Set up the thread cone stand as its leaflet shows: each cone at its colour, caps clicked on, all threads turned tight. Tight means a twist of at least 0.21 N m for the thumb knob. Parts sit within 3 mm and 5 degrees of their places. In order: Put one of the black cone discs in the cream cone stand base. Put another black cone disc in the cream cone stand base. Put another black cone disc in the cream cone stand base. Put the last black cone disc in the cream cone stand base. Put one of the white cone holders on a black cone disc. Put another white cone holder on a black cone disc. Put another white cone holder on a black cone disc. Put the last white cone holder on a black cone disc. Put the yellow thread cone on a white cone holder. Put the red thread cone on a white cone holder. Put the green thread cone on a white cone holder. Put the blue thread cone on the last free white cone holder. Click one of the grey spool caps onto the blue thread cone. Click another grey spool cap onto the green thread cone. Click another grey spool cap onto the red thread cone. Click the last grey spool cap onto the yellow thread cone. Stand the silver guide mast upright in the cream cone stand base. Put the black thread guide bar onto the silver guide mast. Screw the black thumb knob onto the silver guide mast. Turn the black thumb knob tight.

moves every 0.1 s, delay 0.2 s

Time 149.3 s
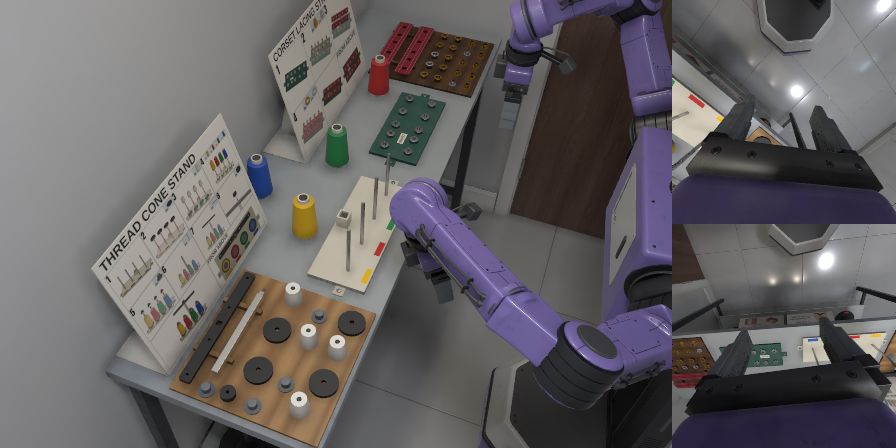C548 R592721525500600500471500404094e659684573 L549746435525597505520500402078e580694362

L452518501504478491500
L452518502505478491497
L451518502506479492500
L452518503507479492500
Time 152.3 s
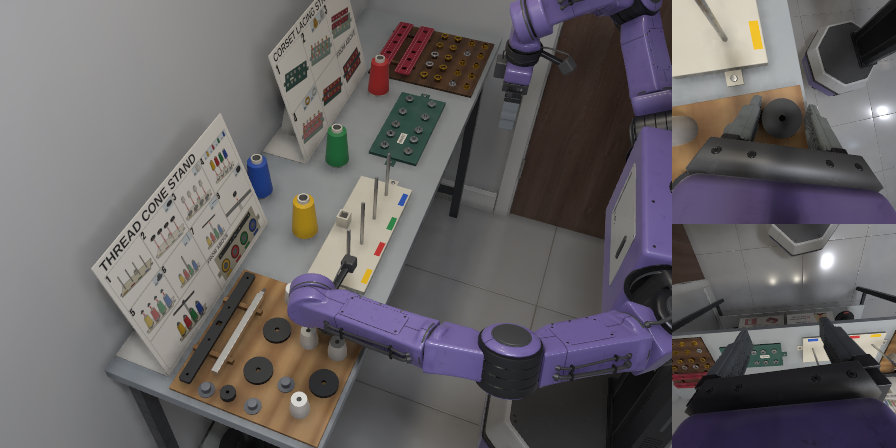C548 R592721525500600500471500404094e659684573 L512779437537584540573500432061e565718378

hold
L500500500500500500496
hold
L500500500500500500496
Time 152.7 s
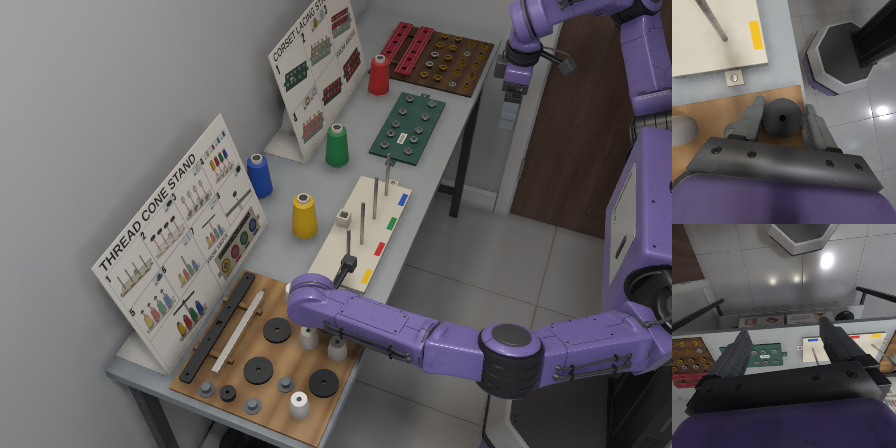C548 R592721525500600500471500404094e659684573 L512779437537584540573500432053e565718378

hold
L500500500500500500505
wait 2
L505495507500497500500
L511490516500493500500
L519482527500487500500
L525476536501482500500
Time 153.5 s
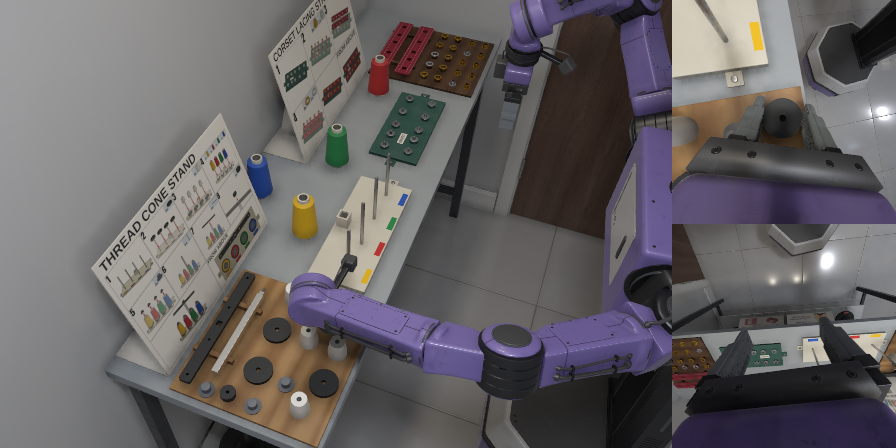C548 R592721525500600500471500404094e659684573 L512778438536584540574500433052e565717377

L528471544501478500500
L529467550501476500500
L528466553501475500500
L526466554501475500500
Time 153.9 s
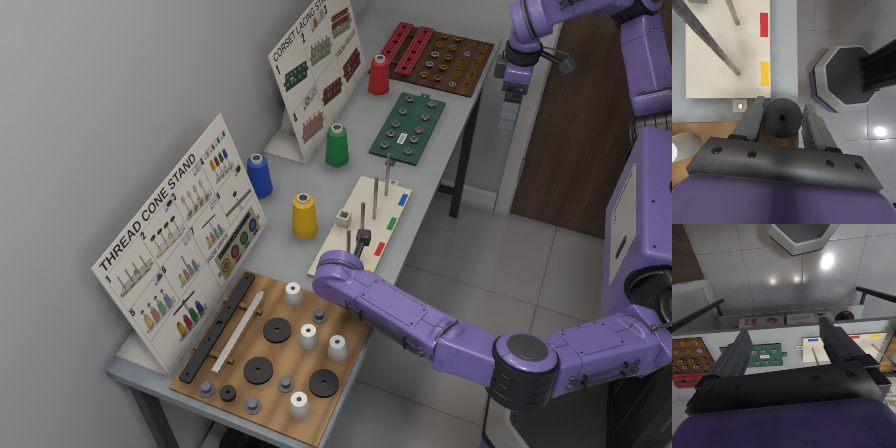C548 R592721525500600500471500404094e659684573 L519772448529584546584500446052e568714371

L523466555501474500500
L520467556501474499500
L516467557501474499500e501473523
L514467558500475500500
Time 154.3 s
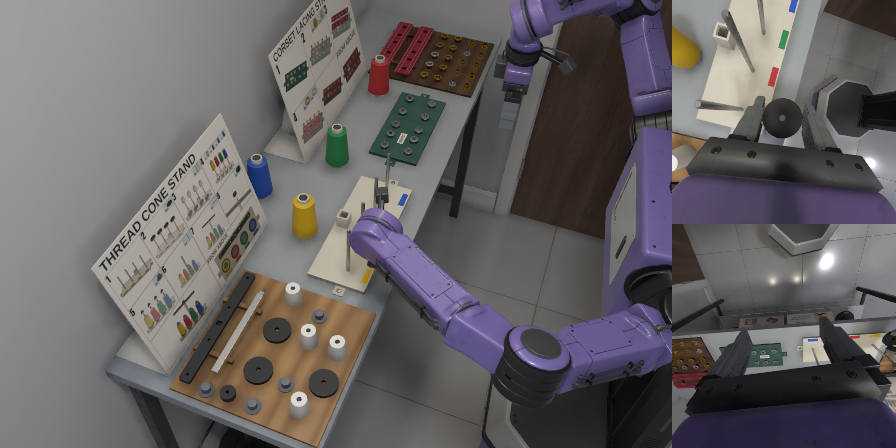C548 R592721525500600500471500404094e659684573 L528760468513584553597500475052e570709370

L511467558500475500500
L509467559500474500500
L505468560501474500500
L501468561501474500500
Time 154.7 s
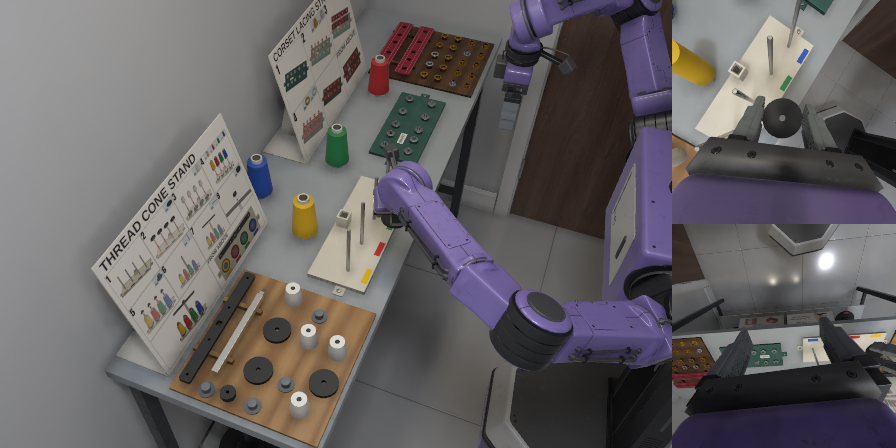C548 R592721525500600500471500404094e659684573 L532749486498584554600500503052e570699379

L498468561501474501500
L495468561500474501500
L493472560500474501500
L491479556500474501500
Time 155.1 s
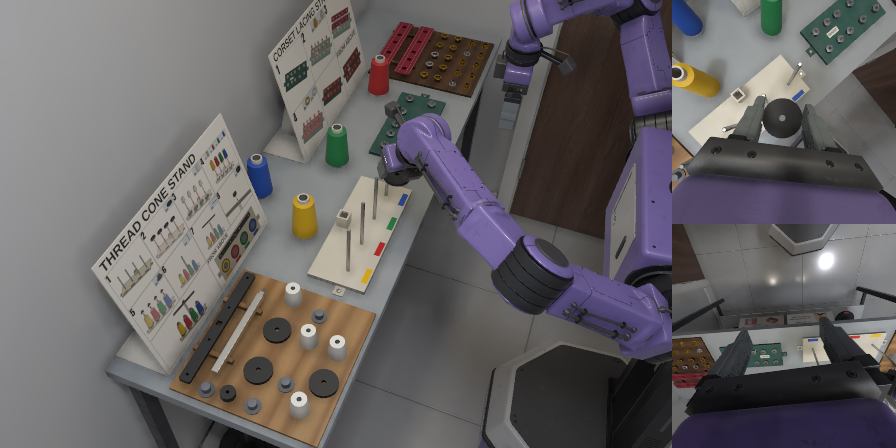C548 R592721525500600500471500404094e659684573 L533740503485584552596499528052e572690397

L492495544501475501500
L493511531501477501500
L495522516501483501500
L496525507500489500500
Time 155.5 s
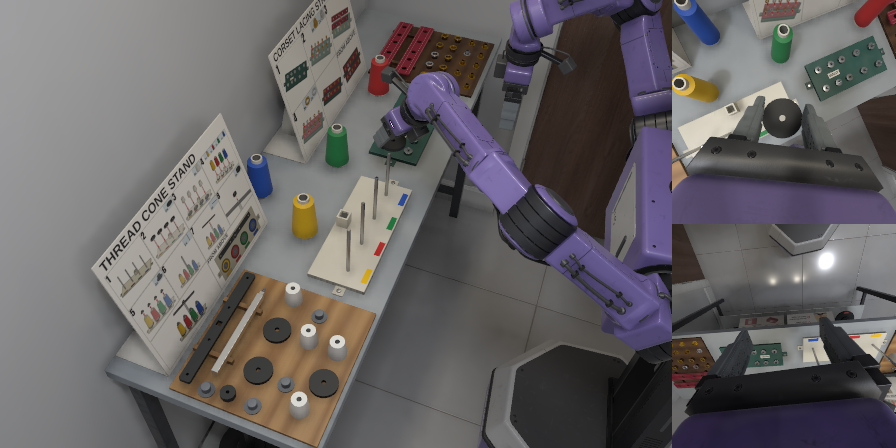C548 R592721525500600500471500404094e659684573 L530734523469584545582500557052e577687418

L498519501500494500500
hold
L500504500
hold
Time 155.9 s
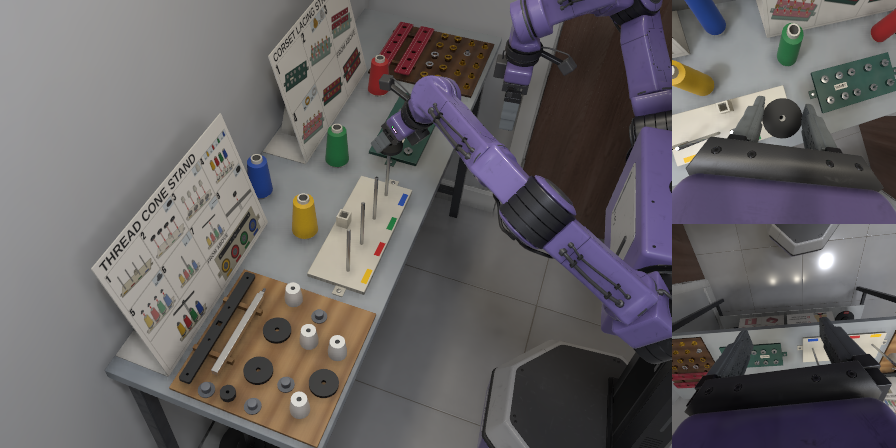C548 R592721525500600500471500404094e659684573 L529740526464584541575500567052e579689425

hold
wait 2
L499504499
L499509499
L499513499e499501501
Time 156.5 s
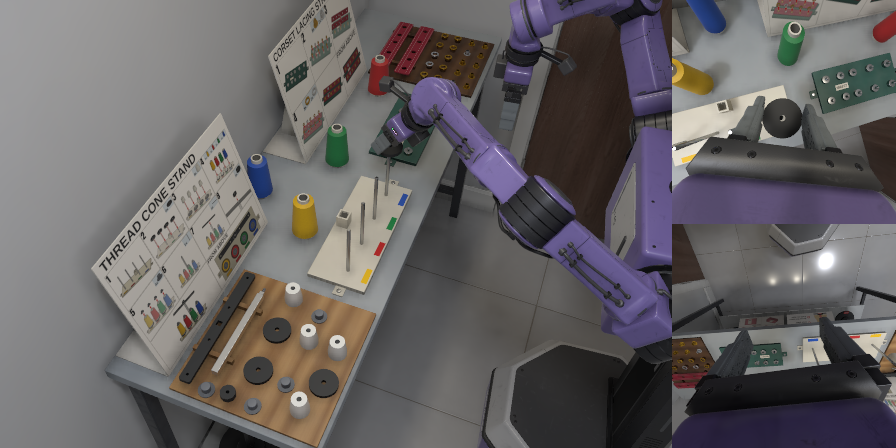C548 R592721525500600500471500404094e659684573 L529741526463584540574500567052e579689425

L499515500
L500518500
L501524500
L500534500
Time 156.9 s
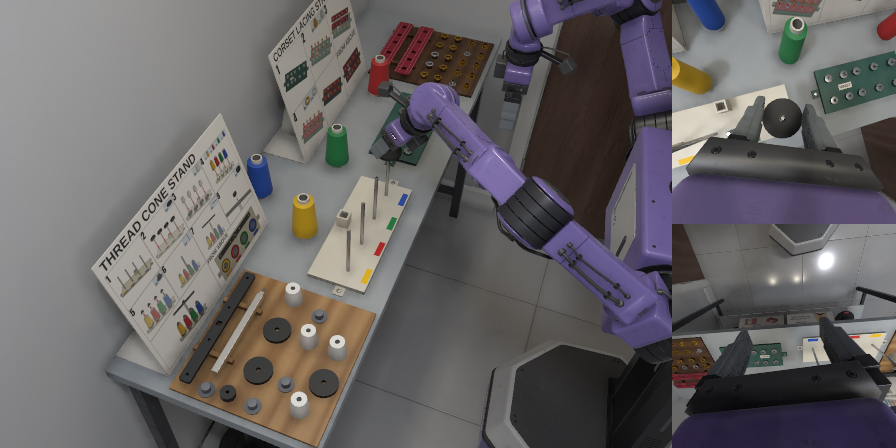C548 R592721525500600500471500404094e659684573 L529744526463584540574500567052e579689425

L499543500
L500550500
L500553499
L500550499
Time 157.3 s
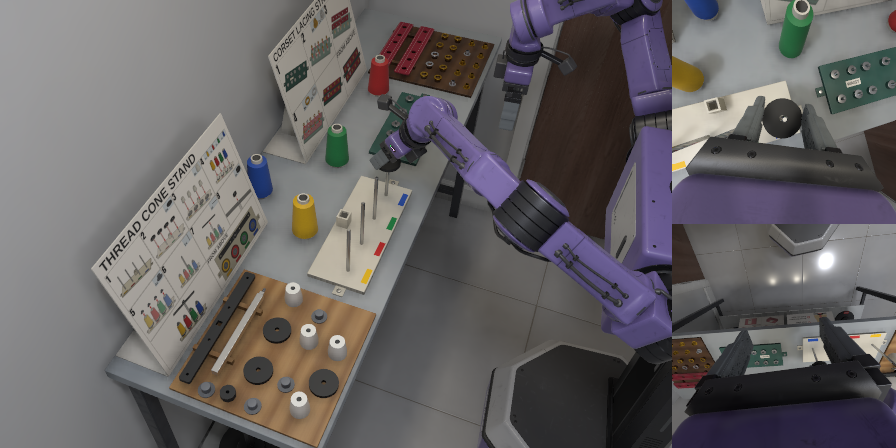C548 R592721525500600500471500404094e659684573 L529754526463584540574500567052e577692426

L500544500
L500534500
L500525500
L500515499
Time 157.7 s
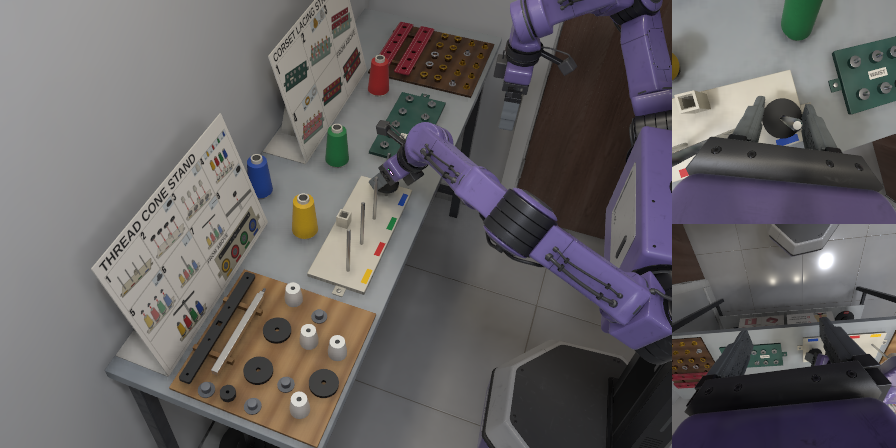C548 R592721525500600500471500404094e659684573 L529771526463584540574500567052e574698428

hold
hold
hold
hold
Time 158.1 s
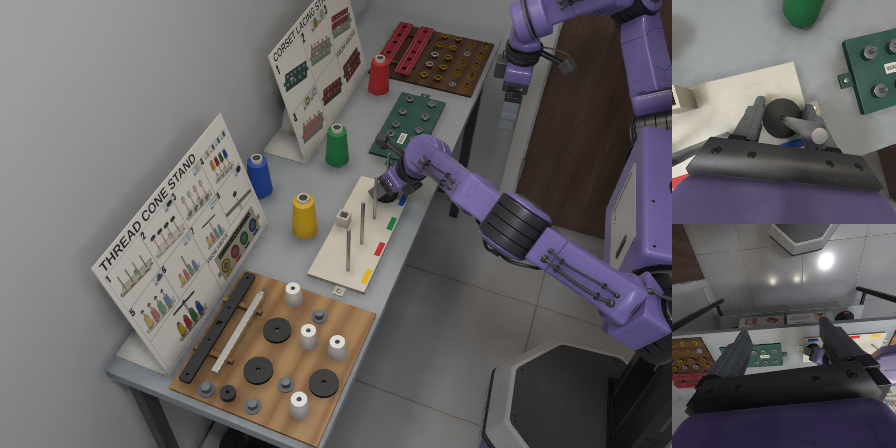C548 R592721525500600500471500404094e659684573 L529777526463584541574500567052e574701429

L500500500500500500514
hold
hold
hold
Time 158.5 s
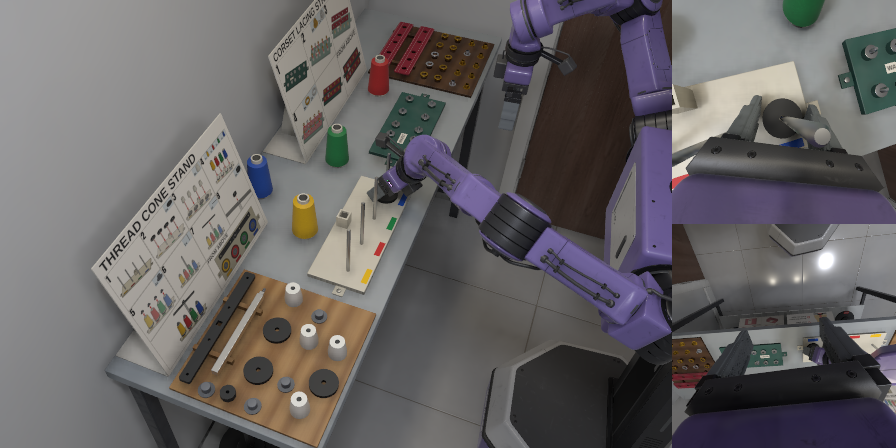C548 R592721525500600500471500404094e659684573 L529777526463584541574500567066e574701429

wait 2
L505494494e503489496
L511488488
L519478478
L525471470500499500500
L530466462
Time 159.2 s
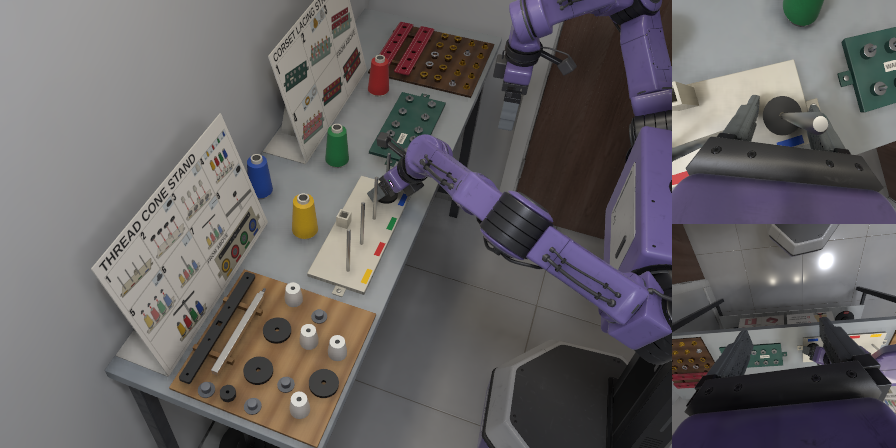C548 R592721525500600500471500404094e659684573 L530777525464584541574499567066e574699428

L530464455
L526465447499499500500
L517469441499498500500
L503478437e512479441
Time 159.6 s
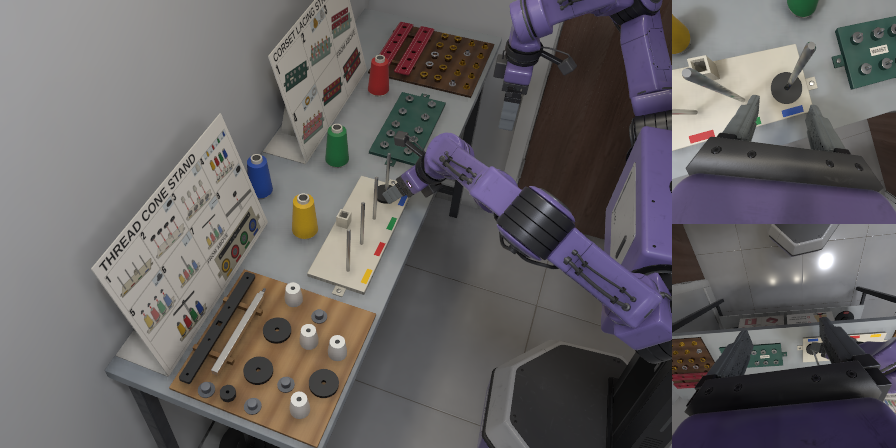C548 R592721525500600500471500404094e659684573 L539766514463583541573500568066e577686417

L490487435e508489441
L477495436499499499500
L468500438
L461502441
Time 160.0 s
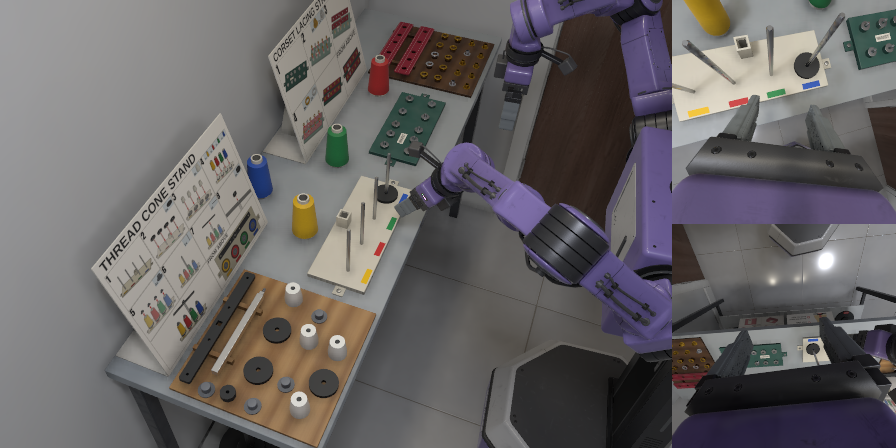C548 R592721525500600500471500404094e659684573 L542758497462583540572500569066e582678398

L457503444499499499500
L453503447500498500500
L450503449
L448502452
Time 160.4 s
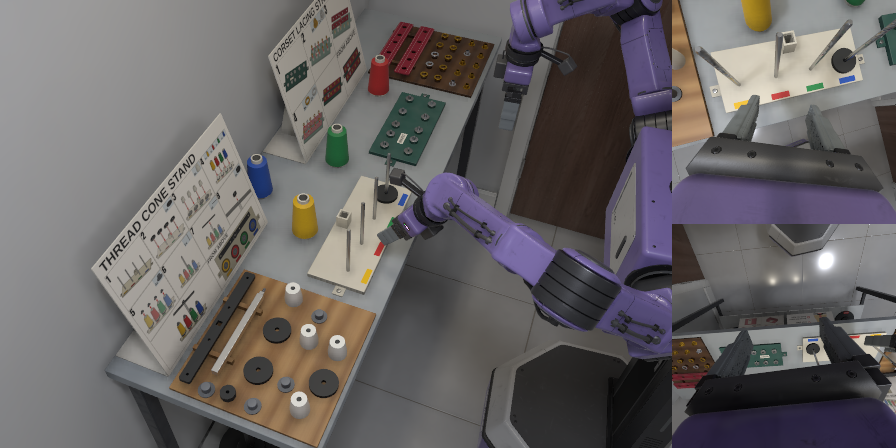C548 R592721525500600500471500404094e659684573 L530757475462584539572500570066e581681381

L445502454499499500500
L444502457499498500500
L442502459
L440502462
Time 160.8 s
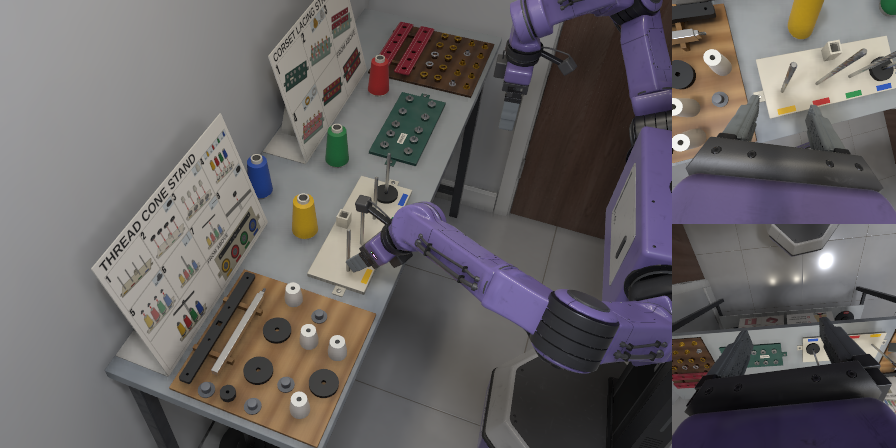C548 R592721525500600500471500404094e659684573 L514758459462584539571500571066e579688370

L439501464500498500500
L438501465
L438501467
L441503470500499501500
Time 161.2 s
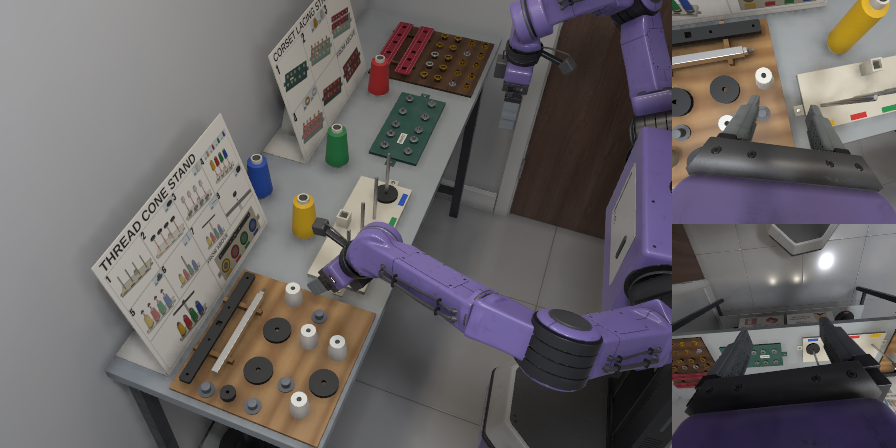C548 R592721525500600500471500404094e659684573 L497759448461584538570500572066e576696369

L448506474
L462512482500499501500
L477516490
L490514496500499501500
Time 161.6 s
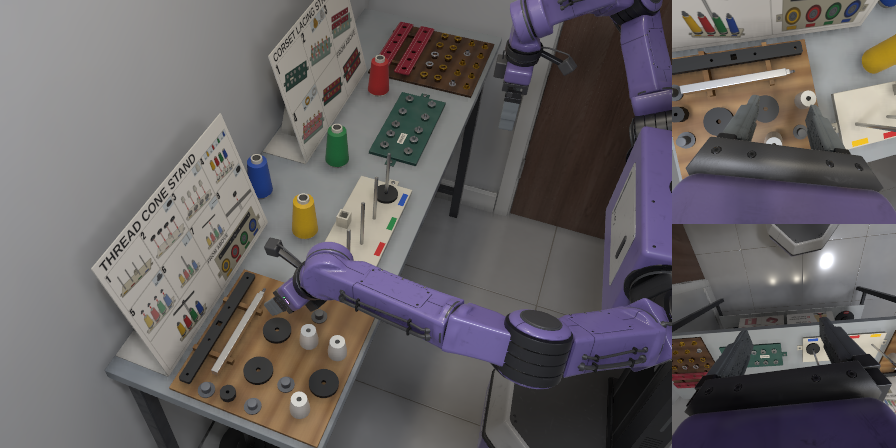C548 R592721525500600500471500404094e659684573 L475760436461584537569499573066e569704375

L496508499
hold
hold
hold
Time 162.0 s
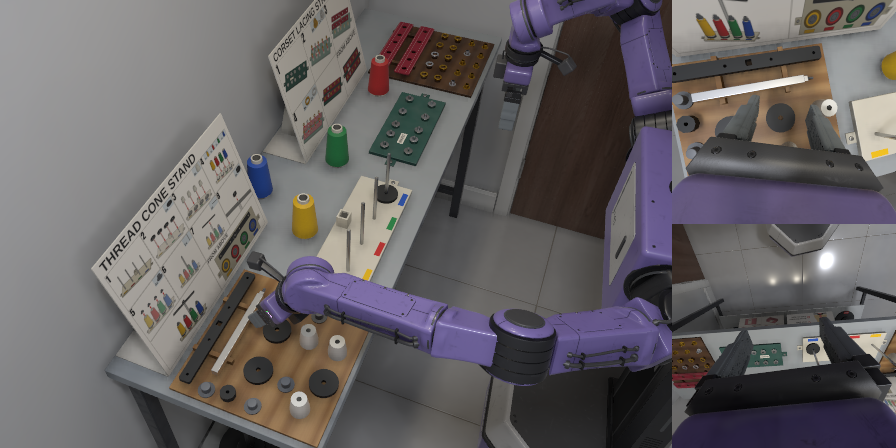C548 R592721525500600500471500404094e659684573 L469764433460584537568500573066e567708378

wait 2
L502508500
L503518501
L503529501500499500500
L502533500
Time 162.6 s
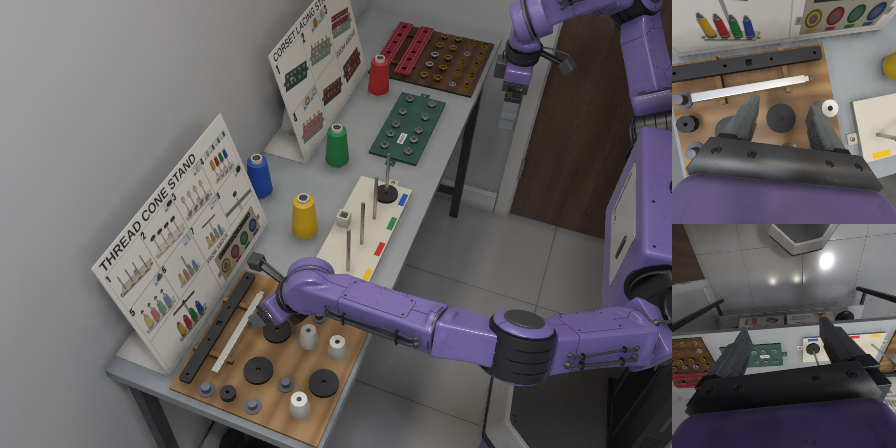C548 R592721525500600500471500404094e659684573 L469765433460584537568500573066e567708378

L501531500
L500525500
L500515500
L500507500
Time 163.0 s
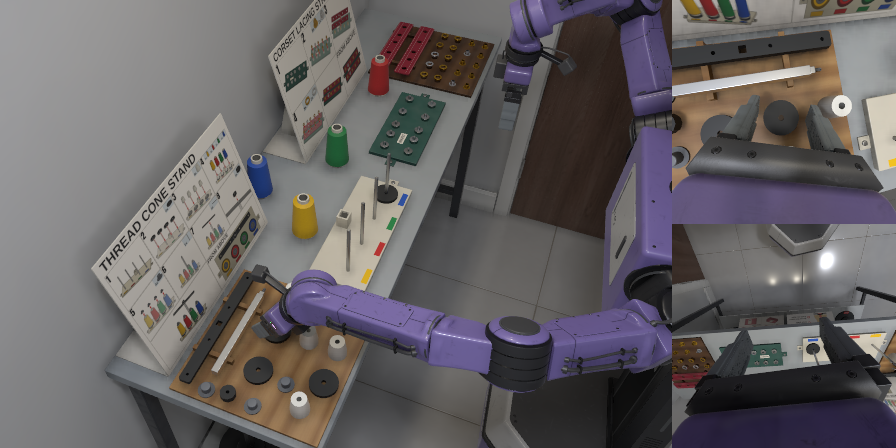C548 R592721525500600500471500404094e659684573 L470773433460584537568500574066e566712377

hold
hold
hold
L500500500500500500496
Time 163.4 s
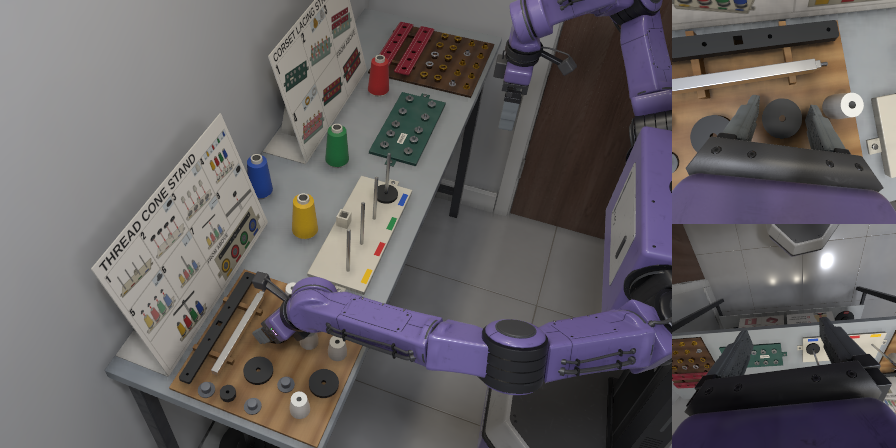C548 R592721525500600500471500404094e659684573 L470778433460584537568500574066e566714377

hold
L500500500500500500496
hold
L500500500500500500496
